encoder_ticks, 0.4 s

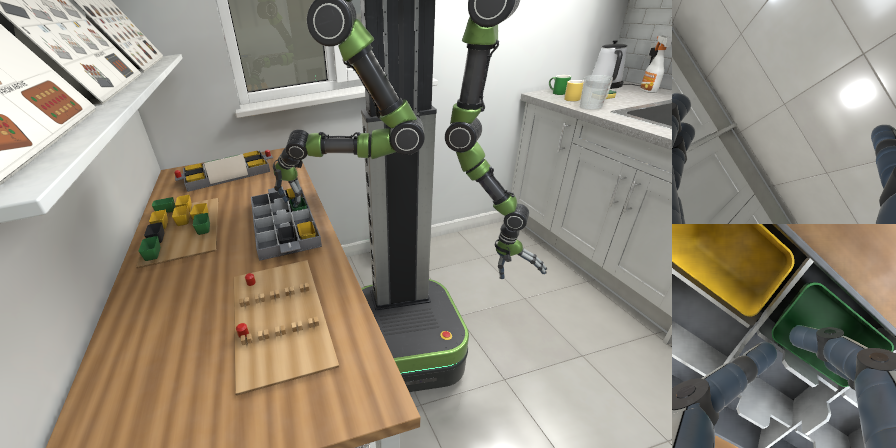R joints 105 -37 130 -19 -53 -151, -9 -431 917, -4 -5 -100, 61 79 -7, 22, tips 0 -14 145, 12 13 146, -12 37 147. L joints 54 -14 56 0 -52 1, 195 383 596, 29 41 -87, -50 -71 -50, 126, tips 0 75 145, 12 -74 147, -12 -74 147. Torso joints 736. Base. Camera 1204 -315 1539, -85 3 -53, 10 99 -10
3239,1627,3527,1826,1442,328,22,0,-14,145,12,13,146,-12,37,147,2667,1891,2682,2049,1458,2055,126,0,75,145,12,-74,147,-12,-74,147,736,0,0,2048

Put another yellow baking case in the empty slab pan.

3226,1688,3576,1839,1334,300,23,0,-14,145,12,13,146,-12,37,147,2666,1890,2683,2049,1458,2055,126,0,75,145,12,-74,147,-12,-74,147,735,0,0,2048
